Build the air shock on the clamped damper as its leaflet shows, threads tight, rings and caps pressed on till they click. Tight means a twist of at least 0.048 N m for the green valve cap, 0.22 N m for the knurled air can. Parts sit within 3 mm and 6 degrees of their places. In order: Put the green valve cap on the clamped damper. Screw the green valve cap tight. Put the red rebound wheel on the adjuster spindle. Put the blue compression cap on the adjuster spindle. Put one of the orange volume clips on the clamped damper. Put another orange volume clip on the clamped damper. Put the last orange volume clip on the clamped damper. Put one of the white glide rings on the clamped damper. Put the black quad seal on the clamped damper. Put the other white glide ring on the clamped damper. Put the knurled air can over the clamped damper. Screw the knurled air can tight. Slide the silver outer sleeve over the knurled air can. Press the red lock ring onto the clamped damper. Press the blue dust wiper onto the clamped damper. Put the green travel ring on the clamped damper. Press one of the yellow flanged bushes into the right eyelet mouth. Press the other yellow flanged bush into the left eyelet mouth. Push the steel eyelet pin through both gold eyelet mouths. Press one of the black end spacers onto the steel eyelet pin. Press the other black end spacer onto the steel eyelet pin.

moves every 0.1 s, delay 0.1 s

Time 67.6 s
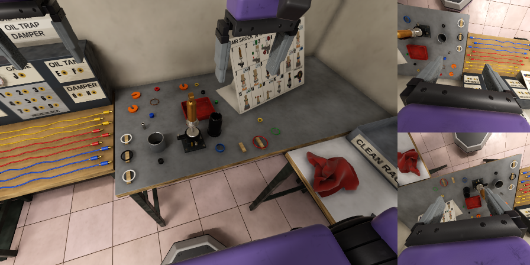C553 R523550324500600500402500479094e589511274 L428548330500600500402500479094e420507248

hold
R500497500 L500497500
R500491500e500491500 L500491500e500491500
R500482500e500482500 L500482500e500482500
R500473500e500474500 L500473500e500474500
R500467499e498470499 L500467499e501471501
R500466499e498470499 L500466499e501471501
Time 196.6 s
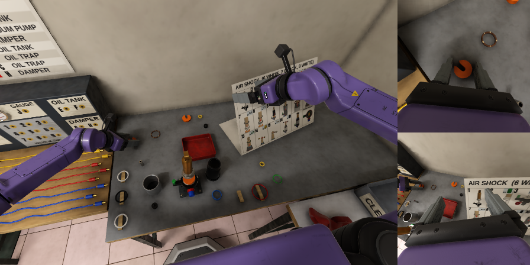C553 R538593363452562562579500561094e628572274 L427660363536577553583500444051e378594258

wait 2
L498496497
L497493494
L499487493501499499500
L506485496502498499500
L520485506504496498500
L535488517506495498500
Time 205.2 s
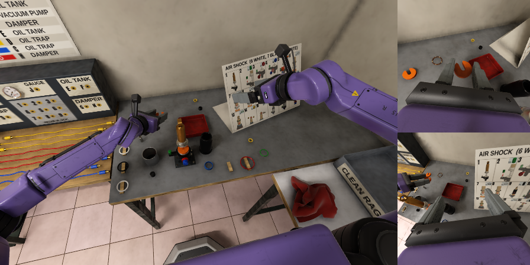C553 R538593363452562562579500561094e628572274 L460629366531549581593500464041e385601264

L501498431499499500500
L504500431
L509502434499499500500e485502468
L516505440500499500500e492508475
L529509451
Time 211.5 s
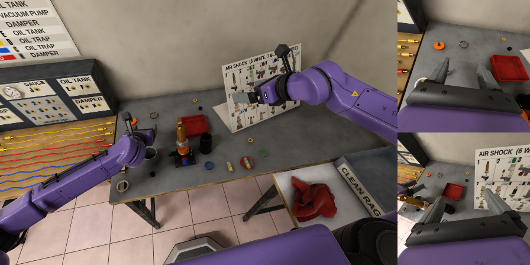C553 R538593363452562562579500561094e628572274 L443640366490554584599500512066e388607264

L456520546502482501500
L456521545502482501500
L458520542503483501500
L462517539503485501500
L471513531502488501500
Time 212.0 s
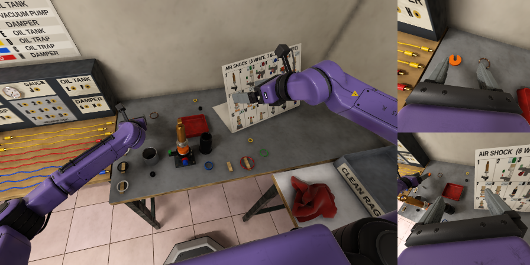C553 R538593363452562562579500561094e628572274 L424648386468551579593500538066e398610272

L480510522502492501500
L489506512
L495503505501498500500
hold
hold
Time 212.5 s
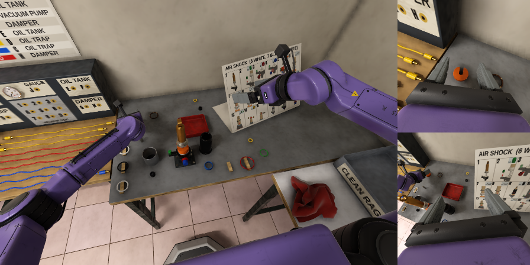C553 R538593363452562562579500561094e628572274 L419651392461550577589500545066e402610275

hold
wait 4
L500502500500502500487
L501506500500504500500
L501512500500507500500
L501517500500510500500
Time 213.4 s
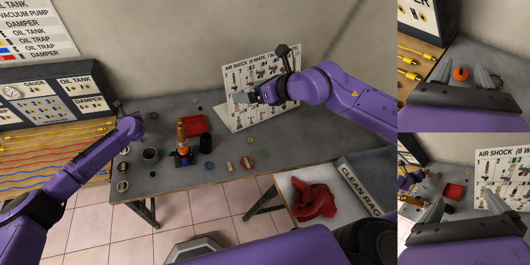C553 R538593363452562562579500561094e628572274 L419652392464550579591500542053e402611274

L500519500500510500500
L500518500500509500500
L501514500
L501510500
hold
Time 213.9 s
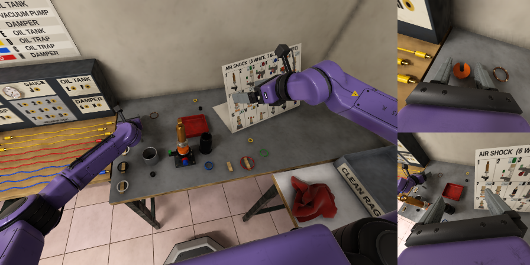C553 R538593363452562562579500561094e628572274 L419659392472550582595500532053e401613272

L500502500
hold
L500500500500500500483
hold
hold
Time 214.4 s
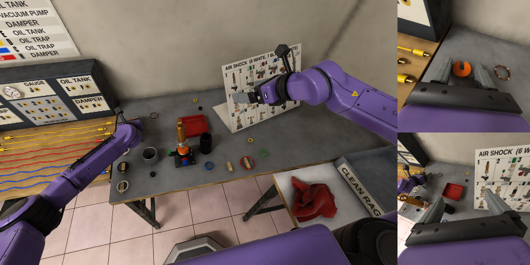C553 R538593363452562562579500561094e628572274 L419660392473550582595500532041e401613272

hold
hold
L500500500500500500494
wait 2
L500495499e498501498
L500489498e496500497
L504481492500501500500
L509475483
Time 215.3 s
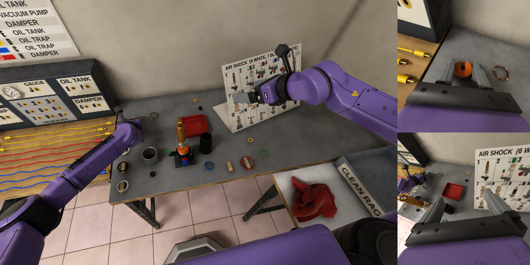C553 R538593363452562562579500561094e628572274 L420657391473550582595500531041e400613271

L517474469500502500500
L524477455500503500500
L530481444500503500500
L534484438500504500500e476498474
L536485436499504500500e480499475
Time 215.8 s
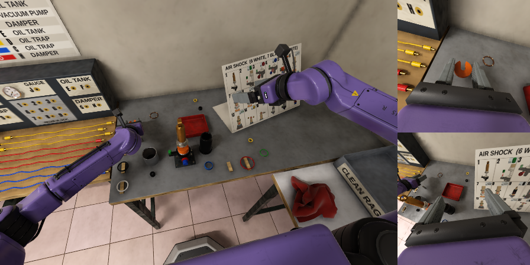C553 R538593363452562562579500561094e628572274 L430647372477550584596500527041e390610263

L536486434499504500500
L536485434499504500500
L536485434500504500500
L537486435500504500500e492500487
L537486436500503500500e497503491
